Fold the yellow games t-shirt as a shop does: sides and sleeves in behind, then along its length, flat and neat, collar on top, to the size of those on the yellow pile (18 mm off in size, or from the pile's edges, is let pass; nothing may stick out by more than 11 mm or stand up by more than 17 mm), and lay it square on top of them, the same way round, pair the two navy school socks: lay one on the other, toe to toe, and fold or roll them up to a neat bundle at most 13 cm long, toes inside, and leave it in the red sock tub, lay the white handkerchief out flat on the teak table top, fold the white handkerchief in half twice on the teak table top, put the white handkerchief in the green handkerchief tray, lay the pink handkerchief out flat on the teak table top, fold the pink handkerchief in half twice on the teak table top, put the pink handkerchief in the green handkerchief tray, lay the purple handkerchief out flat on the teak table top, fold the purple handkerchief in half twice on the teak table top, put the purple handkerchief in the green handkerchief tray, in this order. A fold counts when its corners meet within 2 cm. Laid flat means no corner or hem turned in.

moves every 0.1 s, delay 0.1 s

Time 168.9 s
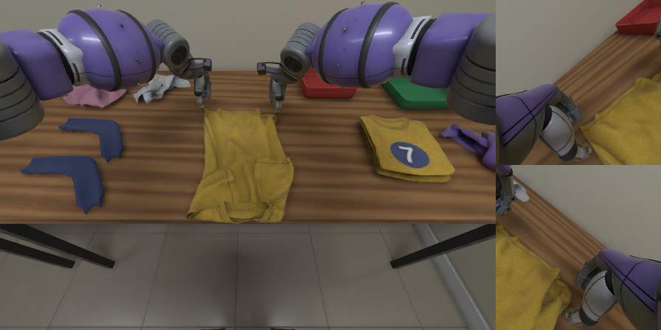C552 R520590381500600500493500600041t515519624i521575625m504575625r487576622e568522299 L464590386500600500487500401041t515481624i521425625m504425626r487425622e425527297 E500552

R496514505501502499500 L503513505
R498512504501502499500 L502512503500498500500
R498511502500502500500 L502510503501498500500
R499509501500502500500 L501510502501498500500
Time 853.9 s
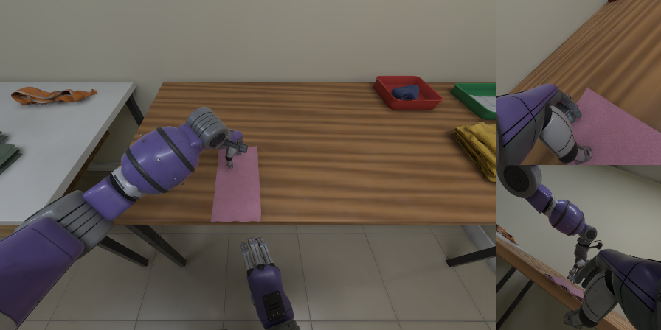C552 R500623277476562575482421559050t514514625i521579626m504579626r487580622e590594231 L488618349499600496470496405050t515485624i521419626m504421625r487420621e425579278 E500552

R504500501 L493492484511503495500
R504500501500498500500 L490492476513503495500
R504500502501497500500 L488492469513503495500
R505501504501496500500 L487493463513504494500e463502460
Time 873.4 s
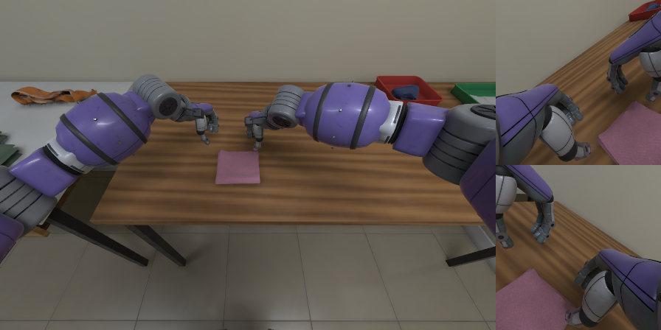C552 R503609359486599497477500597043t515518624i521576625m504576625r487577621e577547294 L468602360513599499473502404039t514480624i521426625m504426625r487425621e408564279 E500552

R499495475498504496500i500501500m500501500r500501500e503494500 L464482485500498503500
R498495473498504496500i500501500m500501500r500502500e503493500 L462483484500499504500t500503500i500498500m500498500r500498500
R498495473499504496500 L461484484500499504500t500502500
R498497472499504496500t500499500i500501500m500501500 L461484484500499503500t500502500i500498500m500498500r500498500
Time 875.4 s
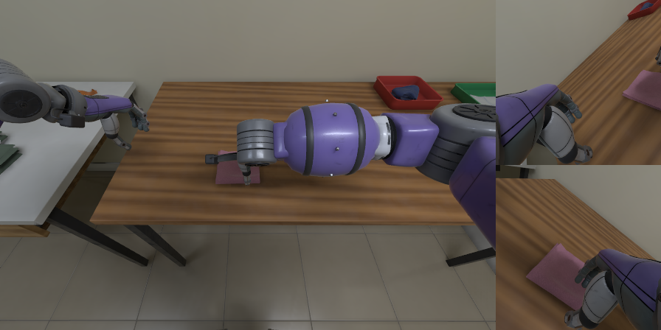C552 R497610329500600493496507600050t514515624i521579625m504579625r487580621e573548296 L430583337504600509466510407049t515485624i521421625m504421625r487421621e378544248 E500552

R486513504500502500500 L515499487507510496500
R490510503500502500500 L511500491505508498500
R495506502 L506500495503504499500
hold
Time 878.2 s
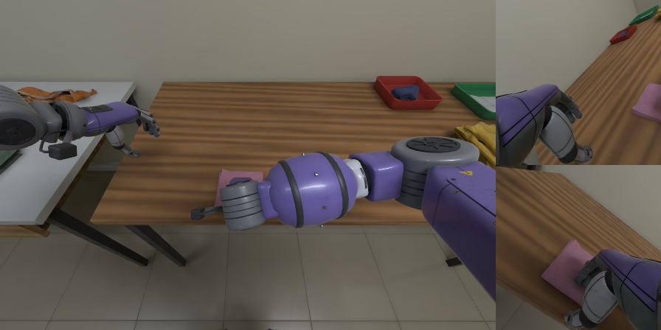C552 R493622308499600496499504600050t514514624i521580626m504579626r487580621e568560293 L437583332511597520452523415049t515485624i521421625m504421625r487421621e376541242 E500552

R501506485513500500500e492511497
R501507486515500500500e490514495
R501507487516501500500m500499499e488516494
R501508487516501500500e487516494
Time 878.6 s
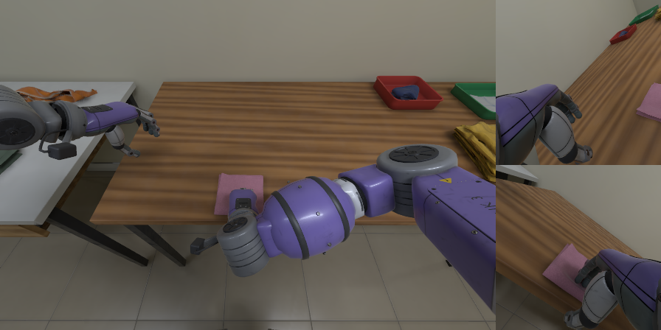C552 R493624304500599517499483599050t514514624i522579625m504581626r487580621e565564292 L437582332511597520452523415049t515485624i521421625m504421625r487421621e376541242 E500552

R501508488517500500500i499501500
R500507489518500500500m500497500
R501507490519500500500e487521488
R500507491518500500500e491525483
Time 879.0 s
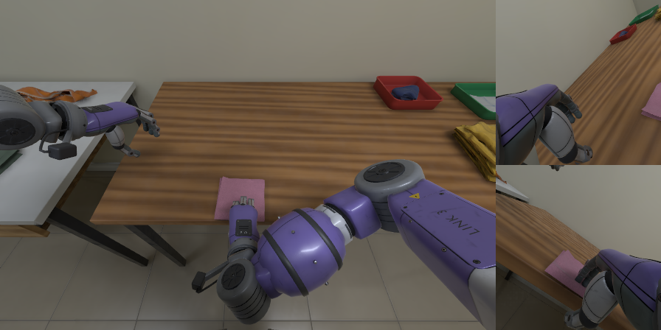C552 R493626300499591541500459591050t514514624i521579625m504580625r487580621e559571289 L437583332511597520452523415049t515485624i521421625m504421625r487421621e376541242 E500552

R500507493518500500500e499530476
R501507493518500500500e504533470 L501500500
R501507495517500500500m500497500e504528472
R501506496517500500500e501522475
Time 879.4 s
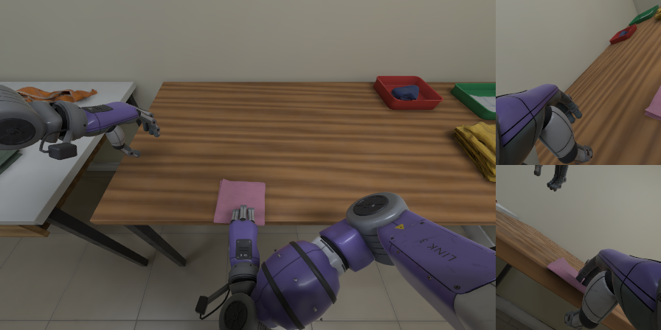C552 R494629297499577563500437577050t514514624i521580625m504580625r487580621e558582280 L437582332511597520452523415049t515485624i521421625m504421625r487421621e376541242 E500552

R501506498515500500500e499517480
R500505499514500500500e498513484
R500503500509500500500e498508490
Ri501499501
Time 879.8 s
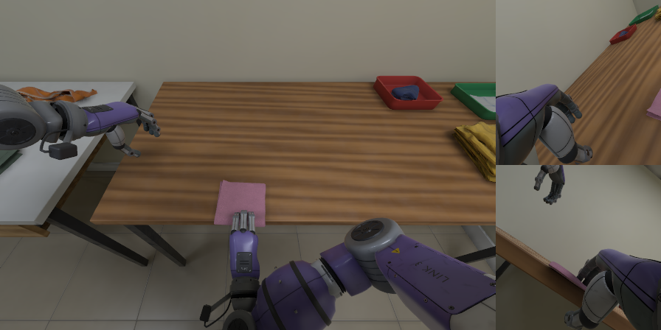C552 R494630297500562578500422562050t514514624i521580625m504579625r487580621e558590271 L437582332511597520452523415049t515485624i521421625m504421625r487421621e376541242 E500552

hold
Ri500499500
hold
Rt501503501i500497500m500497500r500497500
R500500500499500500500t501507500i500496500r500494500
R499500500t500502500i500498500r500498500e503503496
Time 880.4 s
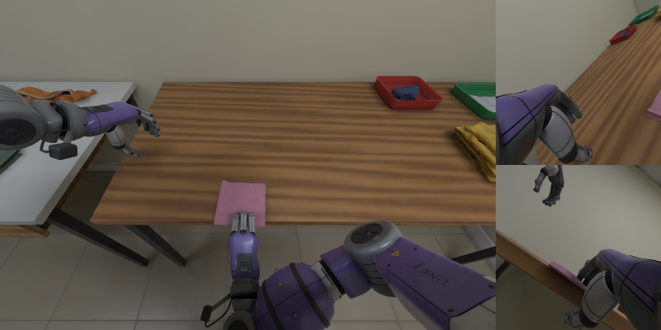C552 R494630297500561579500421561048t515516624i521579626m504579626r487578621e558591270 L437583332511597520452523415049t515485624i521421625m504421625r487421621e376541242 E500552

R499500500t500501500m500499500r500496500e505504493
R500499500t501512498i500492499m500495499r500496500e505503494
R500498501t500501500i500497500m500497500r500498500e505502495
R500498501t500503500i500495500m500495500r500495500e505503495
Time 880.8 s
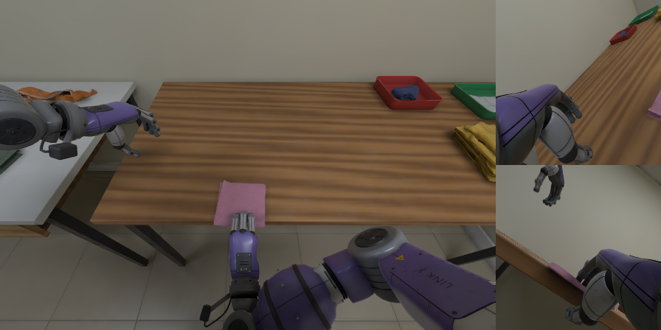C552 R493629298500562579500421562037t516524624i521576625m504576625r487574622e559592268 L437582332511597520452523415049t515485624i521421625m504421625r487421621e376541242 E500552

R500498501t499500501i500495500m500495500e504503495
R500497501i500495500m500495500r500495500e504503495
Rt500503500i500495500m500495500r500495500e504502494
R500498500t500504500i500495500m500495500r500495500
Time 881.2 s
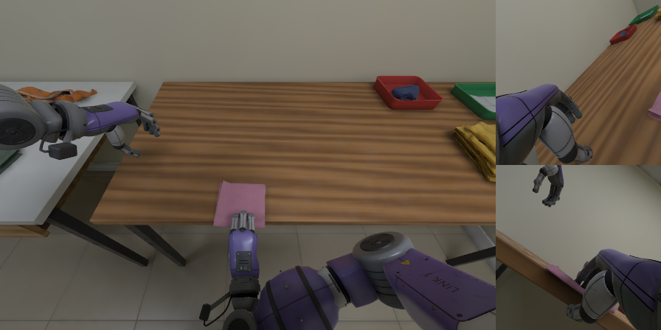C552 R493628298500562579500421562032t515524624i521571626m504571625r487569622e561593266 L437582332511597520452523415049t515485624i521421625m504421625r487421621e376541242 E500552

R500498500t500504500i500494500m500494500r500495500e504503495
R500497500t500504500i500494500m500494500r500495500e505504493
R501497500t500504500i500494500m500494500r500495500e505503493
R500498501t500504500i500493499m500494499r500495500e504502494
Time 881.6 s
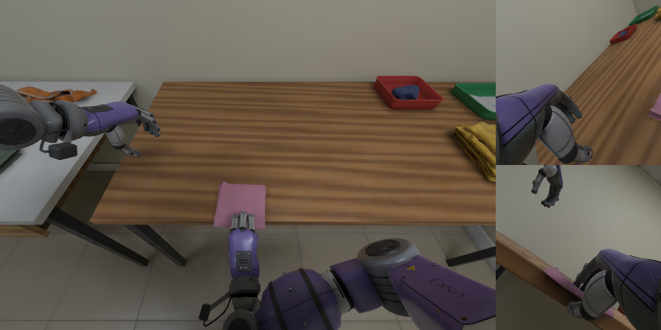C552 R494627298500562579500421562021t515529624i521565626m504565626r487563622e563594264 L437582332511597520452523415049t515485624i521421625m504421625r487421621e376541242 E500552

R500498501t500504500i500493499m500494499r500495500e503503494
R500498501t500504500i500494500m500494500r500495500e504503494
R500498501t500505500i500495500m500494500r500494500e503502494
R500499501t500505500i500494500m500494500r500494500e503502495
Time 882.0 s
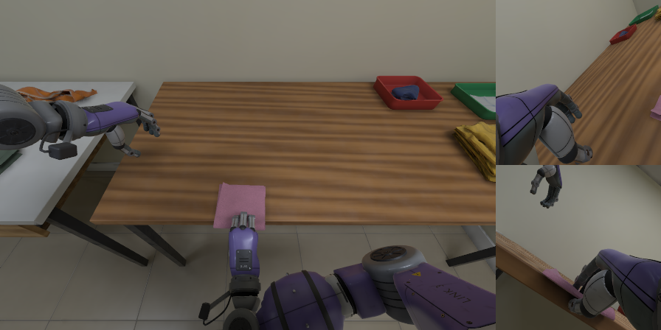C552 R494626298500562579500421562011t515534625i521560626m504560626r487557622e564595261 L437582332511597520452523415049t515485624i521421625m504421625r487421621e376541242 E500552

R500500501t500505500i500493499m500493499r500494499e502501496
Rt500505500i500493499m500493499r500493499e501501498
Rt500506500i500492499m500492499r501493499
Rt500508499i499495499m500498498r501496499
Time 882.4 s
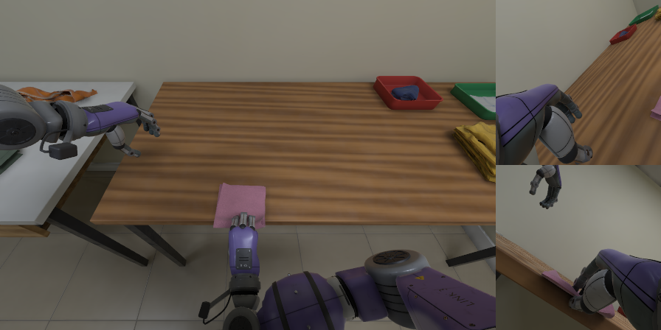C552 R493625299500562579500421562005t515536625i522556627m503556627r486552623e565596260 L437583332511597520452523415049t515485624i521421625m504421625r487421621e376541242 E500552

Rt501517494i498489496m501492496r501495498
Rt504535484i497479490m502486493r501493497
Rt507548472i497471485m502483492r502491496
Rm501483492
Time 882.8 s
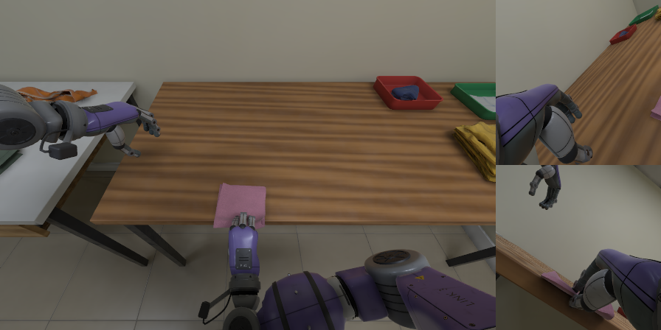C552 R493625299500561579500421561001t516538625i523554627m505554626r487551622e565596260 L437582332511597520452523415049t515485624i521421625m504421625r487421621e376541242 E500552

Rt504541477i495474487m501485493
Rt503536482i497476489m503488494r501495497
Rt503533484i497477490r501495498
hold
Rt502528487i498480491m502489495r501496498
R501505500t501522491i499483493m502491496r500497498
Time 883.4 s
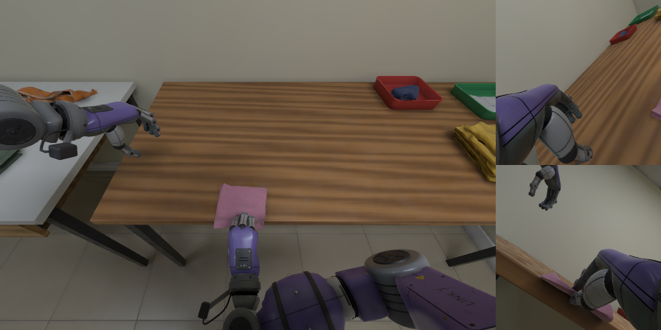C552 R493624299500561579500421561000t516540625i521556627m502554626r488550622e565596260 L437582332511597520452523415049t515485624i521421625m504421625r487421621e376541242 E500552

R501503500t500517494i498487495m502492497r500497499
R501500499t499511497i496490497m501494498r500498499e503502494
R501497499t499510497i497491497e504503492
R500495499e504502493
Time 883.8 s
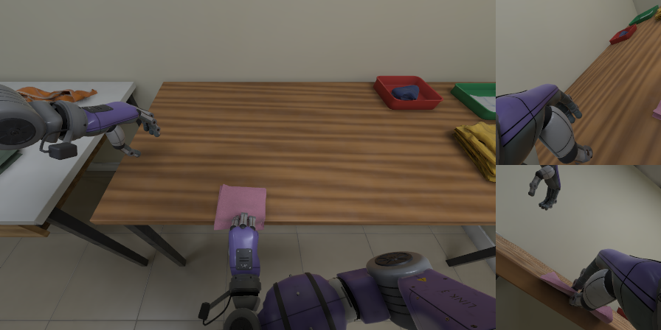C552 R494624298500561579499421561000t516539625i522555627m503553627r487549622e566596259 L437582332511597520452523415049t515485624i521421625m504421625r487421621e376541242 E500552

R500492500498500501500t500512496i498490497e504501495
R500488502497500501500t501513496i499490497e505501495
R500484504497500500500t501514495i499489496m501495497e506501494
R501481506497500500500t501515495i499488496e506501493
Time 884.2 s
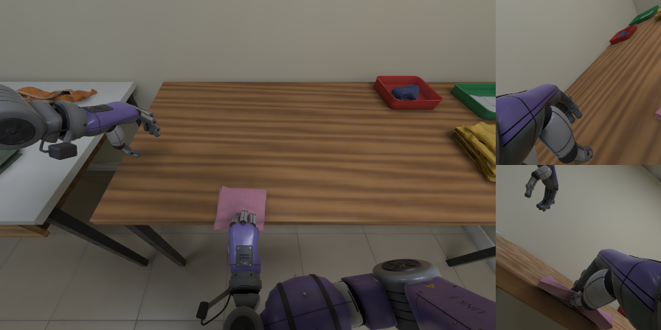C552 R494620298499564577500423564000t515539625i521554627m503552626r487548621e568597257 L437582332511597520452523415049t515485624i521421625m504421625r487421621e376541242 E500552

R501478508497500500500t501517494m501494497e506500494
R501476510497500500500t501518493i499487495
R502475512497500500500t502519493i499487495r500499500
R503474515497500500500t502520493i498486495m500493497
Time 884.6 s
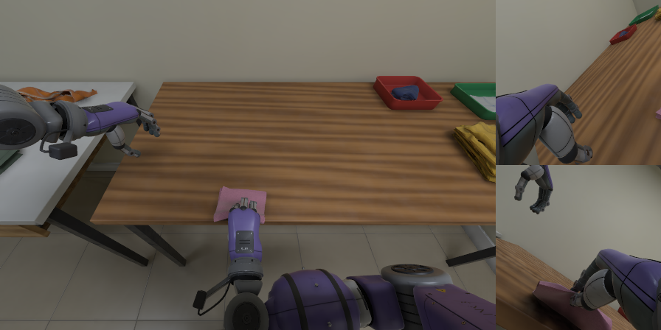C552 R494611302500568574500426568000t515540625i522554627m504552626r488548621e570597255 L437583332511597520452523415049t515485624i521421625m504421625r487421621e376541242 E500552

R504473518t502521492
R505473521498500500500t502522491i498484494r500498499e503490517
R507473523498500500500t502524490m501492496e505488519
R509474524498500500500t503525490i499483493
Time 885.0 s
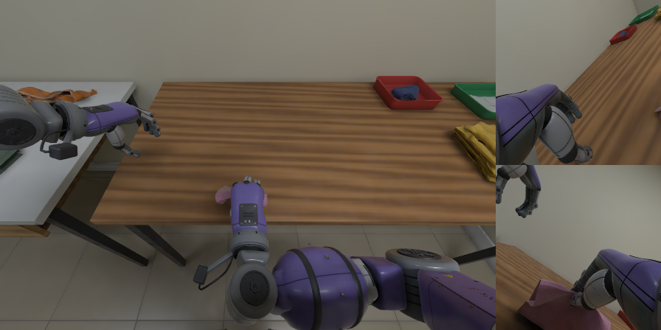C552 R496599310499571571500429571000t515540625i521554627m503551626r487547621e572593260 L437583332511597520452523415049t515485624i521421625m504421625r487421621e376541242 E500552

R512475526t503526489r501499500
R514478526t503527489i499482493
R518479527t504527488i501480492m502491496
R522480529t504528487r500499499e521480512
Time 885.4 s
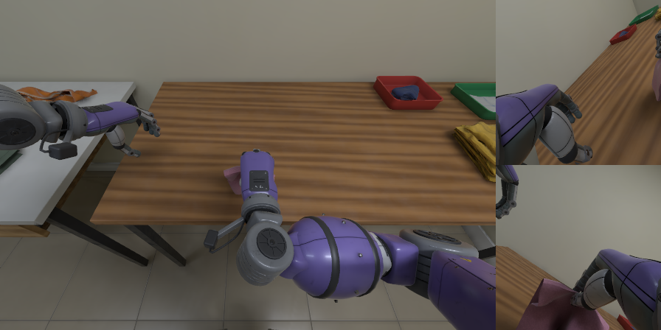C552 R501589321500572570500430572000t514541625i517555627m503551626r488546621e575588267 L437582332511597520452523415049t515485624i521421625m504421625r487421621e376541242 E500552

R525480530t504529486i503478491m501491495e524477510
R527482529t504530486e525478506
R528484528t504531485i503477490e525479502
R529485528t503532485m501491495e524479500
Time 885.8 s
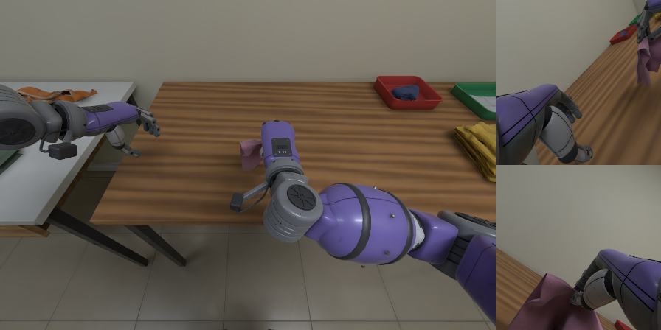C552 R512581333500572570500430572000t516541625i519555627m503550626r488545620e585579270 L437582332511597520452523415049t515485624i521421625m504421625r487421621e376541242 E500552

R529487527t503533484i500476490m502490495e523479498
R528489526t502533483i499475489
R526490524t502534482m501490494
R524491521t502535481i497474488m499489493r500499500
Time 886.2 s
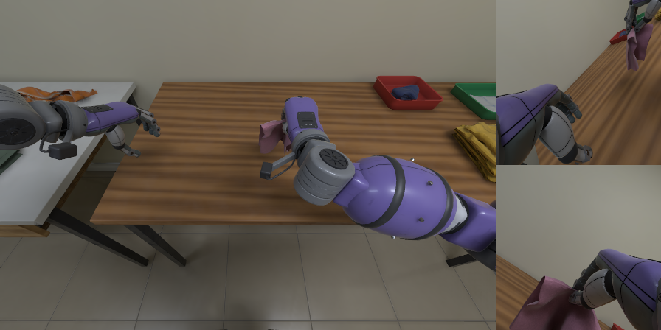C552 R524576345500572570500430572000t518542625i521555627m506551626r488545620e595570270 L437582332511597520452523415049t515485624i521421625m504421625r487421621e376541242 E500552

R521493519t502536481
R518494516500501500500t503536480i497473487m501489493
R511497509t503537479r500499500
Rt503538478i496472486m500488493
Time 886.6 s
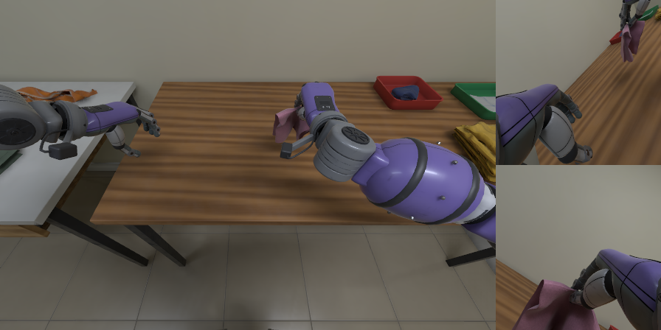C552 R533573353500572570500430572000t518543625i523555627m507550626r488544620e600565268 L437582332511597520452523415049t515485624i521421625m504421625r487421621e376541242 E500552

R500500500r501498499
Rt502539477i495470486
Rt502540475i495470485
Rt502541475i495469485m497487492
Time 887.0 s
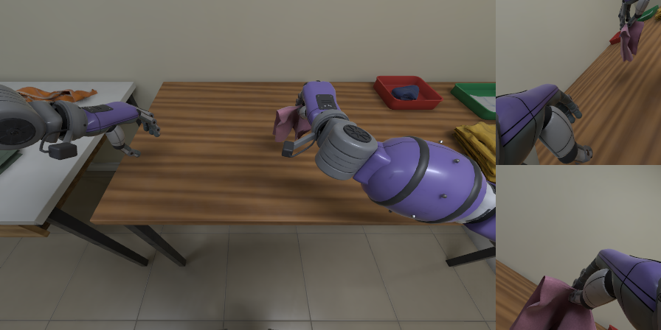C552 R533573353500572570501430572000t519543625i523556627m508551626r489542619e601565268 L437582332511597520452523415049t515485624i521421625m504421625r487421621e376541242 E500552

Rt502542474i495469484m497486492
Rt503542473i495468484
Rt504543472i496467483m501486492
Ri496467483
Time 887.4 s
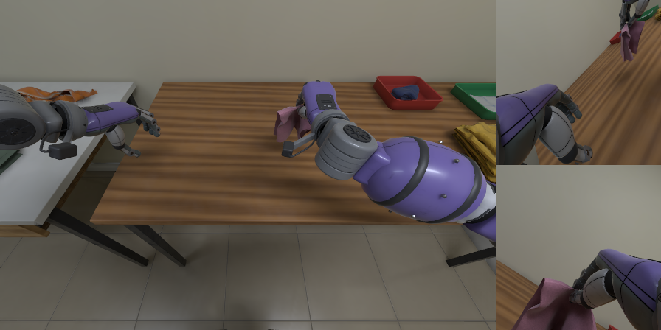C552 R533573353500572570501430572000t518543624i522556627m504550626r489542619e601565268 L437582332511597520452523415049t515485624i521421625m504421625r487421621e376541242 E500552

hold
Rt504544472
hold
hold
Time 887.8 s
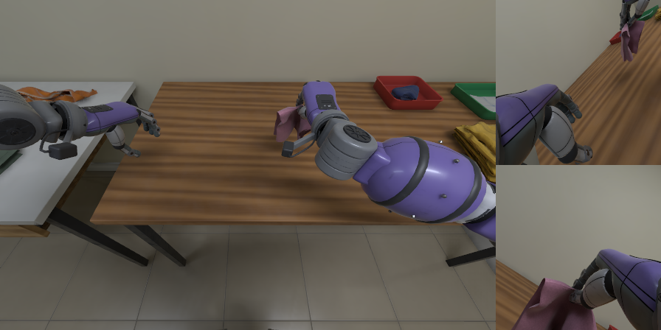C552 R533573353500572570501430572000t518543624i522556627m502548625r489542619e601565268 L437582332511597520452523415049t515485624i521421625m504421625r487421621e376541242 E500552

Ri496466483
hold
hold
hold
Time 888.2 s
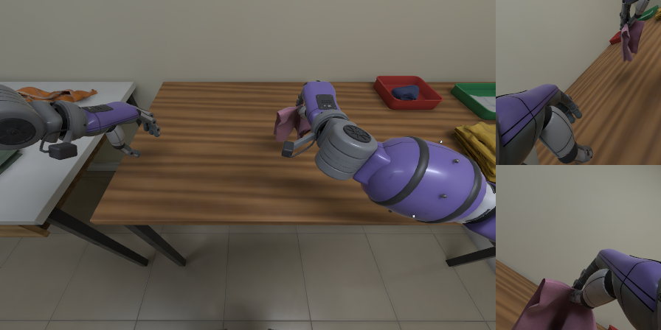C552 R533573353500572570501430572000t518543624i522556627m502548625r489542619e601565268 L437582332511597520452523415049t515485624i521421625m504421625r487421621e376541242 E500552

hold
hold
hold
R501500502497500500500
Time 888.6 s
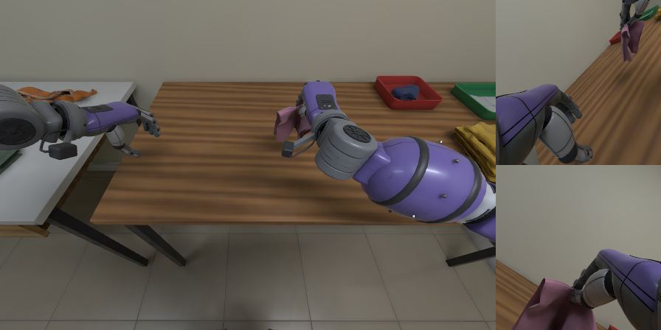C552 R533573353500572570501430572000t518543624i522556627m502548625r489542619e601565268 L437582332511597520452523415049t515485624i521421625m504421625r487421621e376541242 E500552

R501500504493500500500
R502498505491499500500
R502498506490499500500e501486509
R503498507487500500500
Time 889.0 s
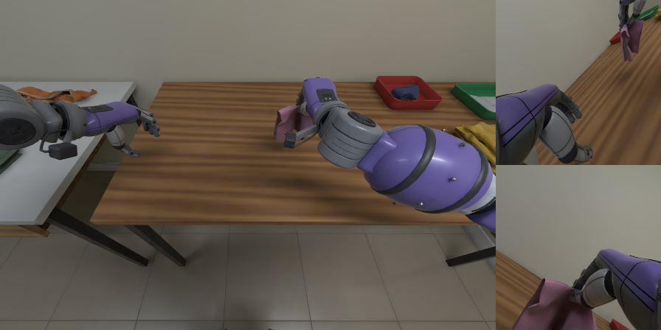C552 R534573354500578562500438578000t518543624i522556627m502548625r489542619e601563270 L437582332511597520452523415049t515485624i521421625m504421625r487421621e376541242 E500552

R503498508485500500500
R503498509485500500500
R504498510484500499500
R503498510484500500500
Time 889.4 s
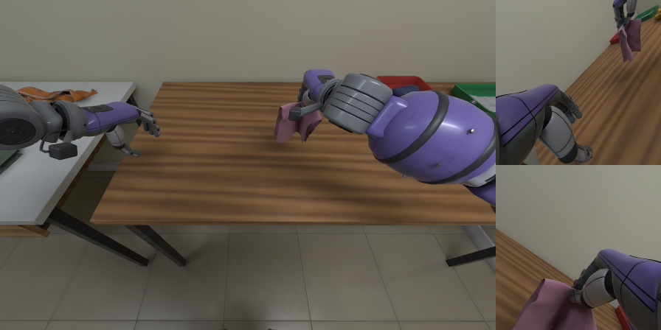C552 R535573357500590544500456590000t518544624i522556627m502548625r489542619e600557275 L437582332511597520452523415049t515485624i521421625m504421625r487421621e376541242 E500552

R503498510484500500500
R503499509484500500500
R503499509485500500500
R503499508487500500500
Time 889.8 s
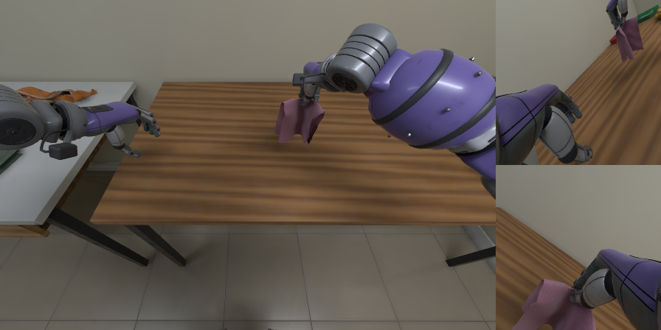C552 R536573360500598521500479598000t518544624i522556627m502548625r489542619e596552281 L437582332511597520452523415049t515485624i521421625m504421625r487421621e376541242 E500552

R503498507489500500500
R502499506491500500500
R502500504492500500500
R501500502e497494504
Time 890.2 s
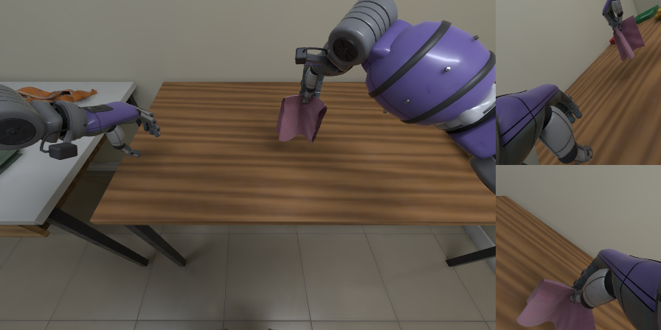C552 R537573362500600506500494600000t518544624i522557627m502548625r489542619e591548286 L437582332511597520452523415049t515485624i521421625m504421625r487421621e376541242 E500552

hold
hold
hold
hold
hold
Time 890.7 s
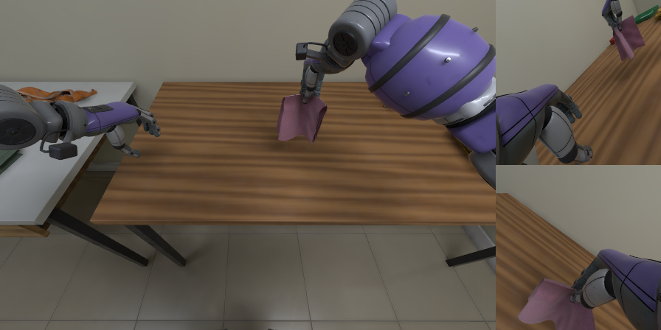C552 R537572363500600503500497600000t518544624i522557627m502548625r489542619e591547287 L437582332511597520452523415049t515485624i521421625m504421625r487421621e376541242 E500552

hold
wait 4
R507498496500501500500
R515496491500503500500
R522495487500505500500
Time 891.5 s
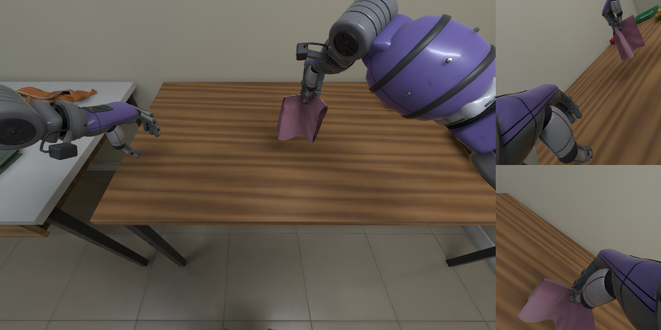C552 R539572362500600504500496600000t518544624i522557627m502548625r489542619e592547286 L437583332511597520452523415049t515485624i521421625m504421625r487421621e376541242 E500552

R527494484499507500500
R531492482499508500500
R535491481500508500500
R536491480500508500500
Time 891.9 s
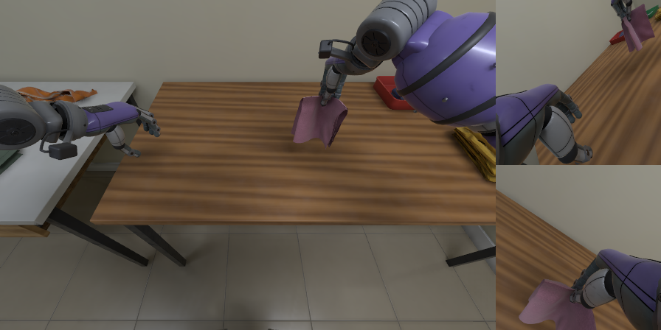C552 R550569356500600503510497599000t518544624i522557627m502548625r489542619e599546280 L437583332511597520452523415049t515485624i521421625m504421625r487421621e376541242 E500552

R535491480500508500500e523490477
R532492481499507500500
R529493484499507500500
R525494486500506500500
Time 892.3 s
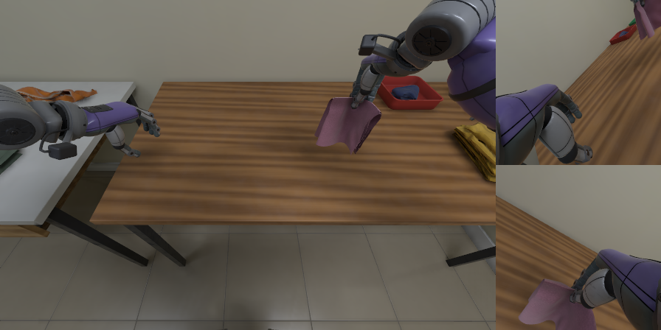C552 R564566347501600504521496598000t518544624i522557627m502548625r489542619e609543270 L437582332511597520452523415049t515485624i521421625m504421625r487421621e376541242 E500552

R518495490500504499500
R510497494
R503499498499501500500
hold
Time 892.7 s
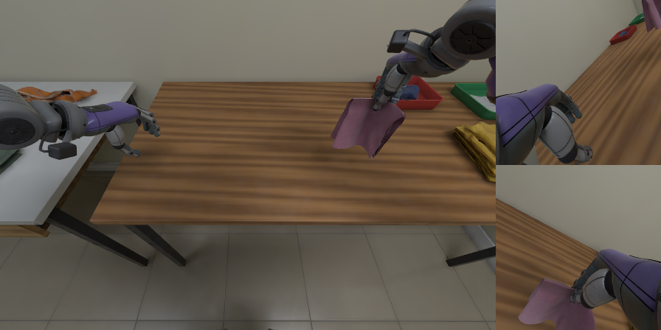C552 R572563343501600504527496596000t518544624i522557627m502548625r489542619e614541264 L437582332511597520452523415049t515485624i521421625m504421625r487421621e376541242 E500552

hold
hold
hold
B500499500
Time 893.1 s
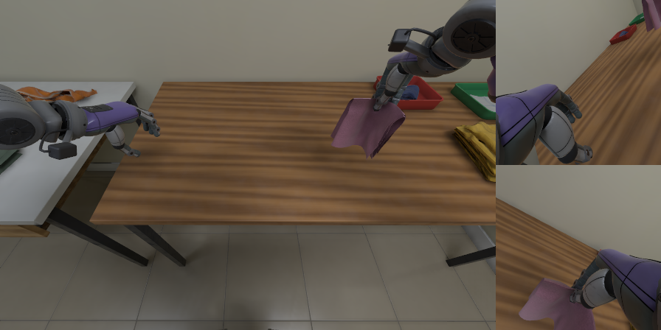C552 R572564343501600503527497596000t518544624i522557627m502548625r489542619e614541264 L437582332511597520452523415049t515485624i521421625m504421625r487421621e376541242 E500552

B500498500
L500500500 B500496501
B500495501
B500493502
